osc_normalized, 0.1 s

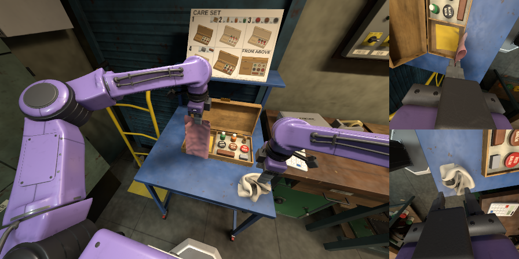R 422 -150 967, 0 0 -100, 100 2 0, 50. L 529 119 1070, 17 0 -98, -98 -2 -17, 2. Base. Camera 130 23 1412, 69 20 -69, 27 -96 0

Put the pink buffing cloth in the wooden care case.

[0.000, 0.000, 0.000, 0.000, 0.000, 0.000, -0.05, 0.042, 0.000, -0.024, -0.004, -0.022, 0.000, 1.00, 0.000, 0.000, 0.000]
